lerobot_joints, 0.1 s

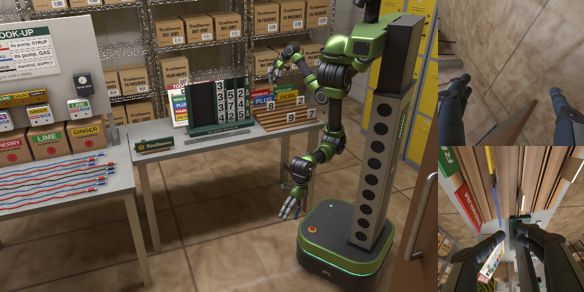R joints 8 31 107 6 -93 -145, 667 -233 970, 20 42 -88, -86 50 4, 18, tips 0 -18 146, 12 17 147, -12 17 147. L joints 90 -17 121 0 -107 -1, 86 562 694, 1 59 -81, -2 -81 -59, 126, tips 0 75 145, 12 -74 147, -12 -74 147. Torso joints 501. Base. Camera -478 1674 1760, 56 -66 -49, -78 -62 -6
{"right_j1.pos": 8.5, "right_j2.pos": 31.3, "right_j3.pos": 106.8, "right_j4.pos": 6.2, "right_j5.pos": -93.1, "right_j6.pos": -144.7, "right_grip.pos": 14, "right_thumb_x.pos": 0.0, "right_thumb_y.pos": -18.1, "right_thumb_z.pos": 145.8, "right_index_x.pos": 11.5, "right_index_y.pos": 16.7, "right_index_z.pos": 147.1, "right_middle_x.pos": -11.5, "right_middle_y.pos": 17.0, "right_middle_z.pos": 146.5, "left_j1.pos": 89.6, "left_j2.pos": -17.2, "left_j3.pos": 120.6, "left_j4.pos": 0.2, "left_j5.pos": -107.3, "left_j6.pos": -0.8, "left_grip.pos": 100, "left_thumb_x.pos": 0.0, "left_thumb_y.pos": 75.2, "left_thumb_z.pos": 145.4, "left_index_x.pos": 11.5, "left_index_y.pos": -74.1, "left_index_z.pos": 146.5, "left_middle_x.pos": -11.5, "left_middle_y.pos": -74.1, "left_middle_z.pos": 146.5, "t1.pos": 500.8, "forward.pos": 0.0, "left.pos": 0.0, "turn_left.pos": 0.0}

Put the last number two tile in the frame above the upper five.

{"right_j1.pos": 15.9, "right_j2.pos": 23.7, "right_j3.pos": 114.1, "right_j4.pos": 10.7, "right_j5.pos": -94.6, "right_j6.pos": -149.6, "right_grip.pos": 14, "right_thumb_x.pos": 0.0, "right_thumb_y.pos": -18.2, "right_thumb_z.pos": 145.8, "right_index_x.pos": 11.5, "right_index_y.pos": 16.8, "right_index_z.pos": 147.1, "right_middle_x.pos": -11.5, "right_middle_y.pos": 17.1, "right_middle_z.pos": 146.5, "left_j1.pos": 89.5, "left_j2.pos": -17.3, "left_j3.pos": 120.6, "left_j4.pos": 0.2, "left_j5.pos": -107.3, "left_j6.pos": -0.7, "left_grip.pos": 100, "left_thumb_x.pos": 0.0, "left_thumb_y.pos": 75.2, "left_thumb_z.pos": 145.4, "left_index_x.pos": 11.5, "left_index_y.pos": -74.1, "left_index_z.pos": 146.5, "left_middle_x.pos": -11.5, "left_middle_y.pos": -74.1, "left_middle_z.pos": 146.5, "t1.pos": 500.8, "forward.pos": 0.0, "left.pos": 0.0, "turn_left.pos": 0.0}
